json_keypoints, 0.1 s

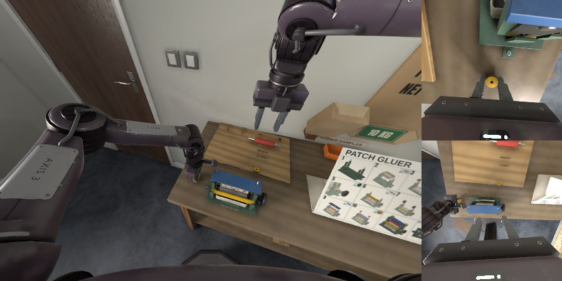R 453 -166 1181, 0 0 -100, -19 -98 0, 44. L 486 67 818, 0 0 -100, -95 30 0, 27. Base. Camera 137 -1 1450, 69 0 -73, 0 -100 0
{"right": {"points": [452.3, -166.7, 1300.7, 458.5, -134.7, 1180.8, 446.6, -198.0, 1180.6]}, "left": {"points": [486.4, 66.6, 938.0, 463.8, 73.6, 818.1, 508.1, 59.6, 817.9]}, "base": [0.0, 0.0, 0.000]}

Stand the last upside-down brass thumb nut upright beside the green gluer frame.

{"right": {"points": [452.4, -166.5, 1300.6, 458.6, -134.6, 1180.7, 446.7, -197.9, 1180.5]}, "left": {"points": [487.0, 67.0, 937.3, 456.8, 76.5, 817.4, 516.4, 57.6, 817.3]}, "base": [0.0, 0.1, 0.000]}
